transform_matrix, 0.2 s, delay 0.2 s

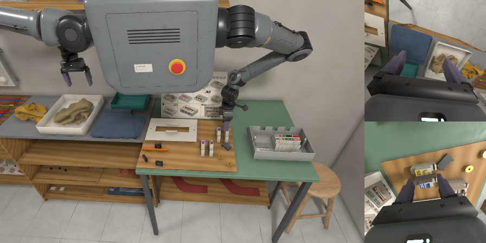R 261 -305 113, 0 1 -100, -100 10 0, 58. L 310 436 378, 0 0 -100, 0 100 0, 94. Base. Camera -668 -64 926, 77 0 -64, -2 -100 -3
right matrix: -0.098 -0.995 0.002 0.261 -0.995 0.098 0.007 -0.305 -0.007 -0.001 -1.000 0.113; gripper: 0.058
left matrix: -1.000 0.000 0.000 0.310 0.000 1.000 0.002 0.436 0.000 0.002 -1.000 0.378; gripper: 0.094
base: 0.000 0.000 0.000

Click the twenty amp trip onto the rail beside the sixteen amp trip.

right matrix: -0.099 -0.995 0.000 0.267 -0.995 0.099 0.006 -0.280 -0.006 0.001 -1.000 0.113
left matrix: -1.000 0.000 0.000 0.310 0.000 1.000 0.000 0.436 0.000 0.000 -1.000 0.378
